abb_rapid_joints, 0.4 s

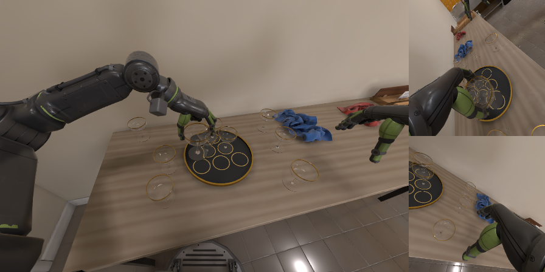R joints 57 104 -35 122 -85 71 -156, 361 -417 269, 0 0 -100, 100 1 0, 96, tips 15 -12 123, 21 106 124, 4 106 125, -13 107 122, -28 104 102. L joints 94 37 -74 110 97 -69 2, 417 26 241, 1 1 -100, -30 95 1, 77, tips 16 -2 124, 24 -95 126, 6 -94 126, -10 -43 56, -22 -42 51. Torso joints 374. Base. Head 0 45. Camera 103 -1 545, 71 0 -71, 0 -100 0
T_ROB_R: MoveAbsJ [57.5,104.5,-35.1,122.2,-85.4,71.0,-155.8], vmax, fine, tool0;
T_ROB_R: g_MoveTo 96.0;
T_ROB_R: Set_thumb [14.9,-12.0,123.1];
T_ROB_R: Set_index [21.1,105.6,124.2];
T_ROB_R: Set_middle [3.9,106.3,125.3];
T_ROB_R: Set_ring [-12.5,106.7,121.6];
T_ROB_R: Set_little [-28.2,104.4,102.2];
T_ROB_L: MoveAbsJ [93.5,37.2,-74.0,110.1,97.3,-69.2,2.1], vmax, fine, tool0;
T_ROB_L: g_MoveTo 77.3;
T_ROB_L: Set_thumb [16.4,-2.3,124.4];
T_ROB_L: Set_index [23.8,-95.3,125.6];
T_ROB_L: Set_middle [6.1,-94.0,125.6];
T_ROB_L: Set_ring [-9.8,-42.6,56.1];
T_ROB_L: Set_little [-22.0,-41.7,51.3];
Set_torso [374.0];
Set_base [0.0,0.0,0.0];
Set_head [0.3,45.1];

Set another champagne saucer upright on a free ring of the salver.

T_ROB_R: MoveAbsJ [57.5,104.5,-35.2,122.4,-85.4,70.9,-155.6], vmax, fine, tool0;
T_ROB_L: MoveAbsJ [93.0,21.8,-77.7,96.0,92.5,-65.5,1.7], vmax, fine, tool0;
T_ROB_L: g_MoveTo 62.9;
T_ROB_L: Set_thumb [17.3,-17.3,124.4];
T_ROB_L: Set_index [23.1,-86.8,126.7];
T_ROB_L: Set_middle [6.5,-87.7,125.4];
T_ROB_L: Set_ring [-9.9,-42.1,56.6];
T_ROB_L: Set_little [-21.4,-40.8,52.0];
Set_torso [374.8];
